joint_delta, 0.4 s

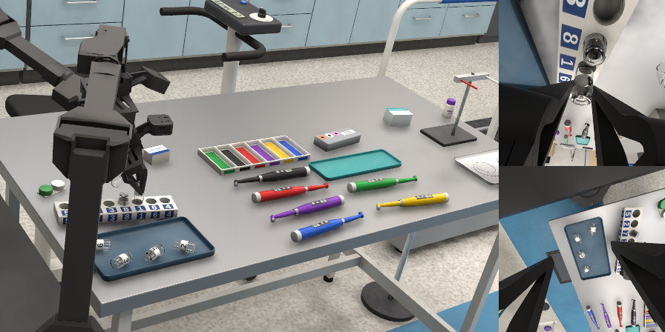R joints 61 12 71 -1 98 60, 266 -110 257, 0 -2 -100, 0 100 -2, 66. L joints 56 37 72 -22 54 54, 432 25 65, 43 -9 -90, 22 98 0, 21. Camera -308 -1222 930, 56 68 -47, 82 -55 17

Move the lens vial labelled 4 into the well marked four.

L474542385526553443495
